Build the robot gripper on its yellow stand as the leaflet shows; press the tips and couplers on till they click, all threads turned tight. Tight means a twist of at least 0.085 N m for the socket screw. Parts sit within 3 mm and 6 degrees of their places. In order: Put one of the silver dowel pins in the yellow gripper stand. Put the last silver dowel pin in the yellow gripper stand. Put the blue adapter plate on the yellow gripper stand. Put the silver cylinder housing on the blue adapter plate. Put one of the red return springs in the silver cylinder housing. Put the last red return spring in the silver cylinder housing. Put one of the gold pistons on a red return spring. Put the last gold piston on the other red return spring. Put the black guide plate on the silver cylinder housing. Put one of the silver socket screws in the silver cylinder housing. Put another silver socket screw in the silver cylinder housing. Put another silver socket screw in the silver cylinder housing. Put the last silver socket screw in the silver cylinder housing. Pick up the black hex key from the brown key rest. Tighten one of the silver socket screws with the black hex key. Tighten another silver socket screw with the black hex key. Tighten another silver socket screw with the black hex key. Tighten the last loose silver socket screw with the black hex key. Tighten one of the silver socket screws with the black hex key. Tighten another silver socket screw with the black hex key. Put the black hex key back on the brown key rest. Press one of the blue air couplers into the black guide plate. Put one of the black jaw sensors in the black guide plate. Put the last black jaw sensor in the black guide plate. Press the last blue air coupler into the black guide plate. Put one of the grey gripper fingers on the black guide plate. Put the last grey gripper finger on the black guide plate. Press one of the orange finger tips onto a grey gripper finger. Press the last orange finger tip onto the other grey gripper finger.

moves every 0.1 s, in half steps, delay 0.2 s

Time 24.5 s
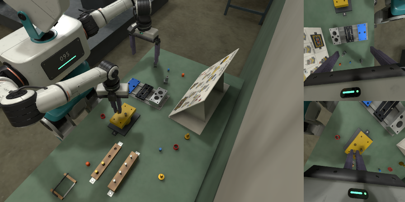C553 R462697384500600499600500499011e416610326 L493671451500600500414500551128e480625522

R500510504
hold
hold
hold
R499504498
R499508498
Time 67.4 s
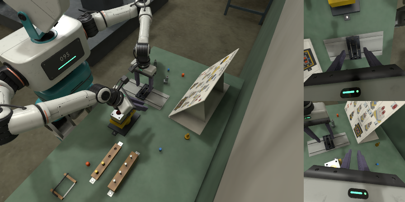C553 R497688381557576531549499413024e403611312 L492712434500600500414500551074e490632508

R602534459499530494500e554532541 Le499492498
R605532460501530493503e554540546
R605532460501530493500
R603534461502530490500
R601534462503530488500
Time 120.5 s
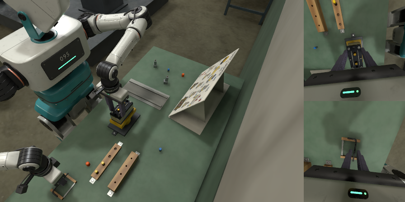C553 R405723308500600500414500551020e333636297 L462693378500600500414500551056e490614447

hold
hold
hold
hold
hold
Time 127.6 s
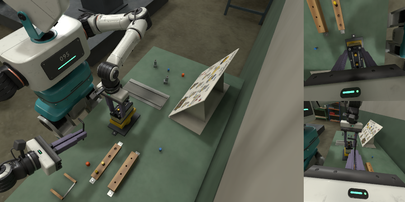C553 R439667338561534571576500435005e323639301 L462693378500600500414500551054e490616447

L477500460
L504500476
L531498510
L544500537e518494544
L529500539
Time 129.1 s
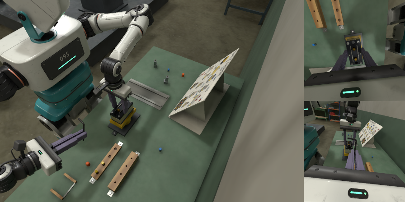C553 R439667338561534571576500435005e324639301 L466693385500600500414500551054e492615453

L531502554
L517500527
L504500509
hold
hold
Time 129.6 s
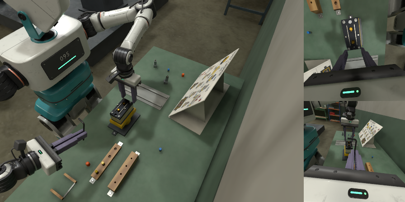C553 R439667338561534571576500435005e323639301 L474693399500600499414500551054e495616471

L475500479
L456500461e491486447
L476500463
L506500480
L534500511
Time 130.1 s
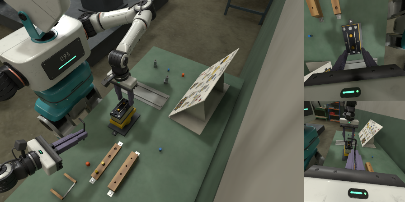C553 R439667338561534571576500435005e324639301 L470693393501600500414501551056e494615465

L542502538
L525500539
L495500522
L468500488
L459500464
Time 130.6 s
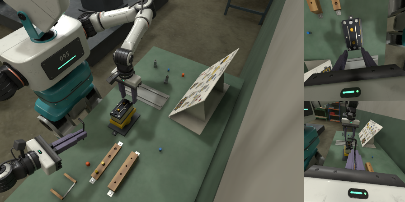C553 R439667338561534571576500435005e323639301 L474693398500600500414500551054e495616470

L479500464
L506500480
L533500509
L541500536
L523500540
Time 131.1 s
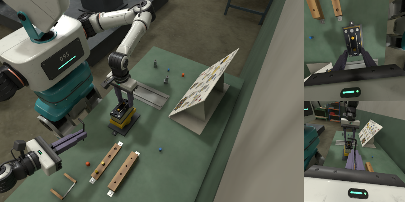C553 R439667338561534571576500435005e324639301 L471693392500600500414500551056e494616463

L495498522e498490519
L468498488
L458500462
L477500460
L506500480
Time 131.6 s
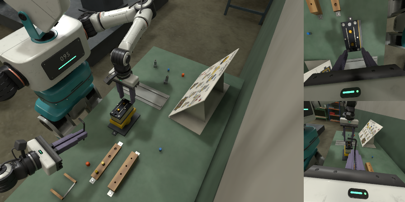C553 R439667338561534571576500435005e324639301 L471693396501600499414501551056e495615468

L534500511
L542502538
L525500539
L495500522
L468500488
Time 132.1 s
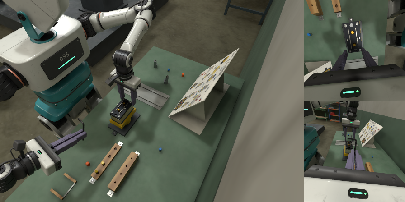C553 R439667338561534571576500435005e323639301 L474693397499600500414499551056e495616467

L458500462
L478500462e492492455
L506500480
L534500511
L542500538
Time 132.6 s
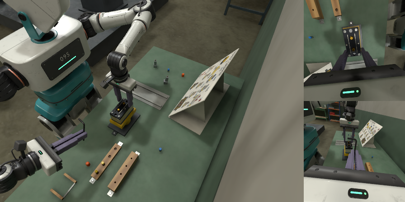C553 R439667337561534571576500435005e324639301 L470693392501600500414501551054e494615463

L525500539
L494500520
L468500488
L459500464
L478500462
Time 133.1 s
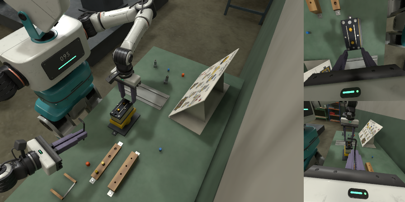C553 R439667338561534571576500435005e323639301 L473693398500600500414500551055e495616470

L506500480
L534500511
L541500536
L522500538e502496543
L494498520
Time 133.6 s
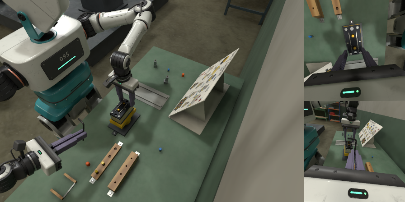C553 R439667338561534571576500435005e323639301 L473693395499600500414499551057e495616464

L468498488
L459500464
L479502464
L506500480
L534500511
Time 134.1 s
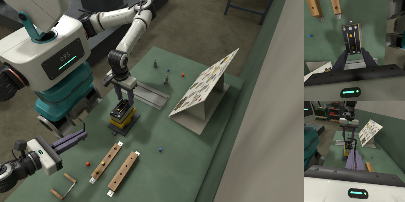C553 R439667338561534571576500435005e324639301 L470693393501600500414501551056e494615465

L541500536
L525500539
L495500522
L466500489
L458500462e492486449
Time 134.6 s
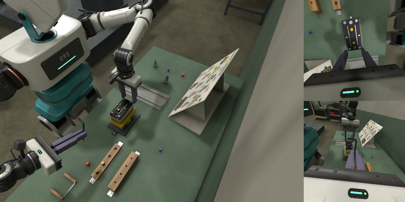C553 R439667338561534571576500435005e323639301 L474693398500600500414500551054e495617470

L477500460
L505500478
L534500511
L542500538
L526500541
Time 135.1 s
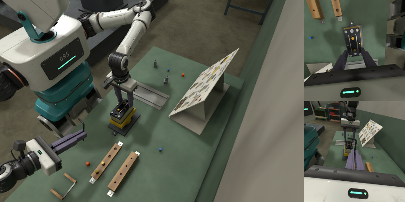C553 R439667338561534571576500435005e324639301 L471693392500600500414500551055e494615462

L496500524
L470500492
L459498464
L477498460
L505500478
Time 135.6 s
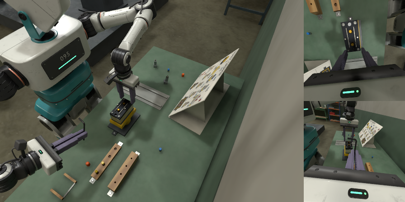C553 R439667338561534571576500435005e324639301 L471693396501600499414501550057e495616468

L534500511
L542500538
L525500539
L495500522e498490519
L469500490
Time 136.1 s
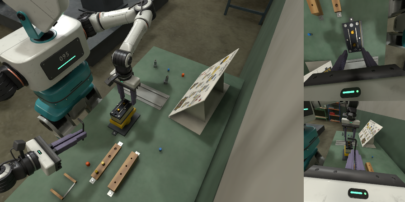C553 R439667338561534571576500435005e323639301 L474693397500600500414500551056e495616467

L459498464
L477500460
L504500476
L530500508
L541500536
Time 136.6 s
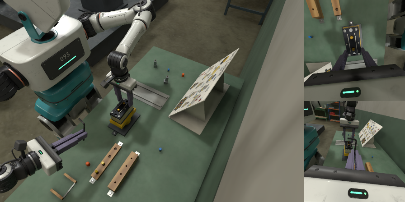C553 R439667338561534571576500435005e324639301 L470693392501600500414500551054e494615463

L529500539
L509500524
L500500509
hold
L498500501
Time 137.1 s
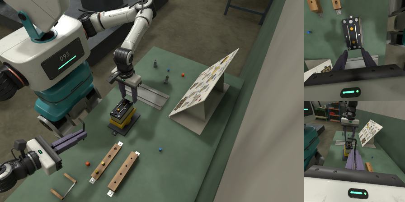C553 R439667338561534571576500435005e323639301 L474693399500600500414500551054e495616470

hold
R503500503 L500498500
R511500519 L500480500501496502500
R523502540 L499456498499490503500
R537504562 L499430498495474504500
R548504579 L497412499493454508497e486460526
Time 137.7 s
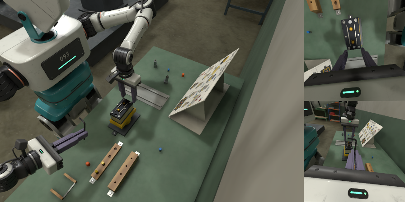C553 R440667339561534571576500435005e324639300 L474692399500600500413500550054e495615470

R551504587 L496406495492442512500e484458527
R552504588 L493410490491440515500e483464521
R553504586 L491420480492440517496
R549504583 L488430475495438518488
R541504569 L486444469497438517500
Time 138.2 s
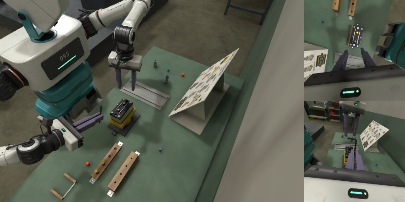C553 R453668360561534572576500435005e339635295 L473669397493599492401493510051e491606477

R530502550 L483454464498438519491
R516500526 L480466456497438521500
L480474452497440523491
R500500500 L479482455501446522500e491482480
L481490458502454519500e490484483
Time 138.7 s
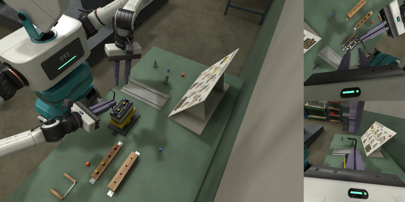C553 R462669376561534571576500435005e356631293 L469654388483597481414476454030e488600475

L488496475501474511500
L498498492499492503500
hold
hold
L496518495498500501500
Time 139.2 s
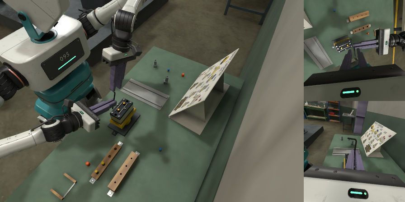C553 R462669376561534571576500435005e356631293 L465651380478594475438467429022e486597471

L491534491
L490542489
L490542489
L490540489
L491534491
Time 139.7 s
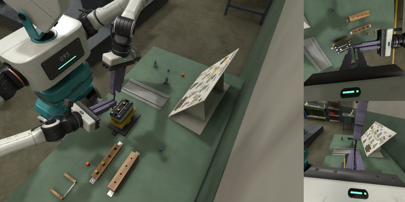C553 R462669376561534571576500435005e356631293 L464657378477594474438466430022e488599470

L495520494
L499508498
L500500500
L500500500500500500478
L500498500
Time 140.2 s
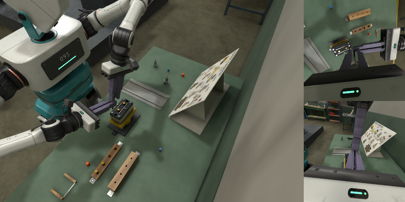C553 R462669376561534571576500435005e356631293 L462665376477594474438466430022e489601468

hold
hold
hold
hold
hold
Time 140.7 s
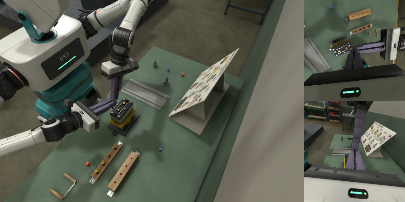C553 R462669376561534571576500435005e356631293 L462664376477594474438466430004e489601468

hold
R500500500500500500515
Re500490500
hold
hold
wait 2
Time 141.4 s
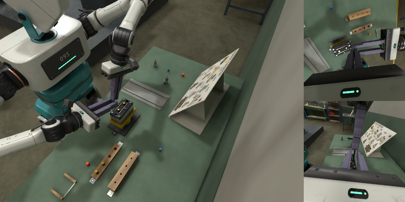C553 R462669376561534571576500435020e356630293 L462664376477594474438466430004e489601468

R494496492
R482490480
R469486461
R458484442
R454488429 L496504500506488499500
R458498423 L490512502519466498500
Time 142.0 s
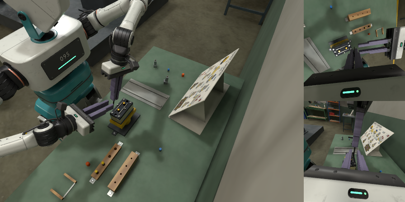C553 R457667370561534571576500435020e349631293 L462664376477594474438466430004e489601468

R465506430 L484516503526452495500
R474510444 L484518503527448492500
R484506466 L484520503526446490500e454452448
R494502487 L484520503525444488500
L485524505521448488500
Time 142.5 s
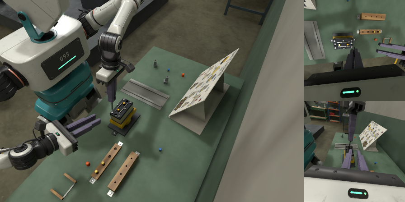C553 R448667352561534571576500435020e332637297 L459668377489598487467484407004e483594460

L486530504516458491500
L493524503510474493500
R502500499 L498512501
L500502500500498500500
R500500500 L500500500
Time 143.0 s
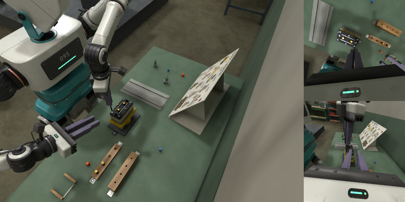C553 R447667352561534571576500435020e331637297 L456674378500600500503500400004e473586448

hold
L500504500
L499512498
L499516498
L500514500
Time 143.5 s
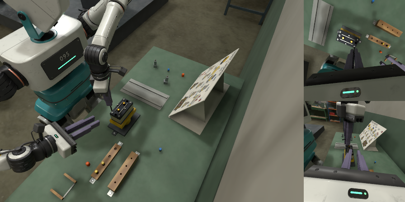C553 R447667352561534571576500435020e331637297 L456675378500600500503500400004e473586448

L500510500
L500510500
L500508500
hold
hold
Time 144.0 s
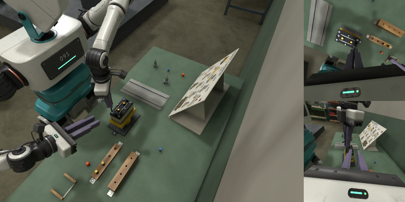C553 R447667352561534571576500435020e331637297 L456679378500600500503500400004e473588447

L500500500500518500500
L500500500500540500500
L500500500500548500500
L500500500500548500500
L500500500498550501500
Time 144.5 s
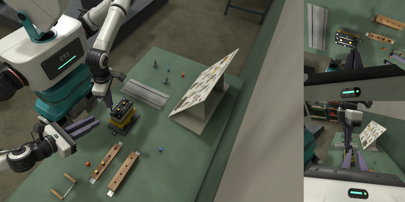C553 R447667352561534571576500435020e331637297 L456679378500600500484500401004e474589447

L500500500498550501500
L500500500500550500500
L500500500500546500500
L500500500498530501500
hold
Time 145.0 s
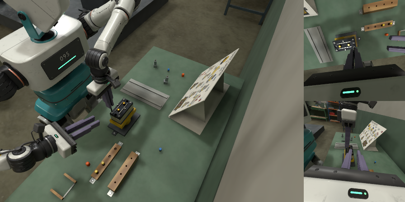C553 R447667352561534571576500435020e331637297 L456679378500600500443500418005e478593447

hold
L499500498498486501500
L499498498498474501500
L499494498500480500500
L500486500500490500500
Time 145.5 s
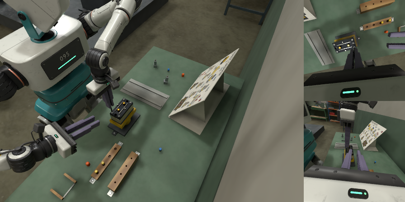C553 R447667352561534571576500435020e331637297 L456679378500600500442500419005e479594447

L501472502e492484510
L505464511500500500500
L521474536500506500500
L538490564500510500500
L546498576500510500500
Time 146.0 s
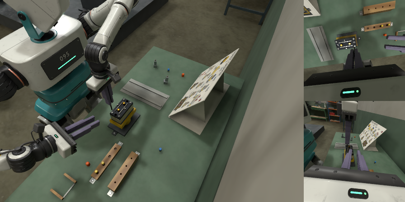C553 R447667351561534571576500435020e331637297 L456673379500600499447499415004e477591449

L543502575502508499500
L532510556502506499500
L520516533502504499500
L509512516
hold
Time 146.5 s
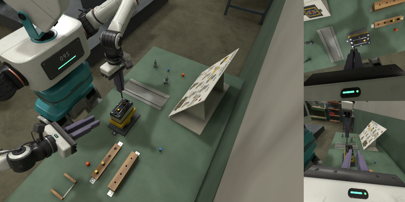C553 R447667352561534571576500435020e331637297 L467674397500600499441499420004e484593469

hold
hold
L500508500
L500514500
L500516500
L499512498
